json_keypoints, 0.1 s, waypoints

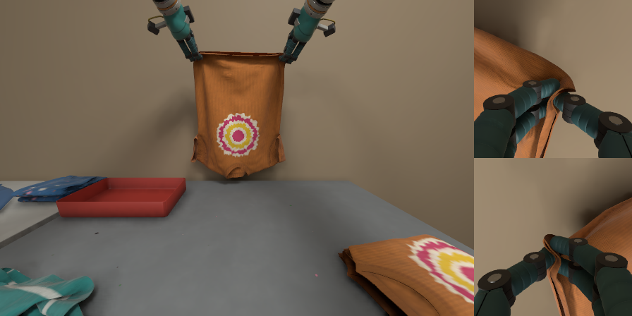R 803 -164 1299, 90 19 -40, -42 12 -90, 0, tips 0 -4 146, 12 5 147, -12 5 147. L 798 136 1301, 89 -19 -41, 44 14 89, 0, tips 0 7 146, 12 -1 146, -12 -4 148. Base. Head 0 14. Camera 202 0 1094, 97 0 -24, 0 -100 0
{"right": {"points": [695.2, -186.8, 1346.6, 807.2, -165.5, 1307.9, 798.7, -163.0, 1290.0], "thumb": [0.0, -4.3, 145.8], "index": [11.5, 5.4, 147.1], "middle": [-11.5, 4.7, 147.0]}, "left": {"points": [691.2, 157.9, 1349.8, 802.7, 137.1, 1309.6, 794.0, 134.3, 1291.8], "thumb": [0.0, 7.0, 145.5], "index": [11.5, -1.2, 146.3], "middle": [-11.5, -4.0, 148.1]}, "base": [0.0, 0.0, 0.000], "head": [-0.001, 0.244]}

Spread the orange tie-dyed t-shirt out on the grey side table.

{"right": {"points": [686.0, -186.9, 1340.7, 797.6, -165.6, 1300.9, 788.9, -163.1, 1283.0], "thumb": [0.0, 28.5, 122.8], "index": [11.5, -22.5, 130.7], "middle": [-11.5, -22.2, 130.8]}, "left": {"points": [681.7, 157.9, 1343.0, 793.2, 136.8, 1302.5, 784.1, 134.0, 1284.2], "thumb": [0.0, -25.4, 123.4], "index": [11.5, 23.6, 131.1], "middle": [-11.5, 25.7, 130.1]}, "base": [-0.6, 0.4, 0.000], "head": [-0.001, 0.248]}
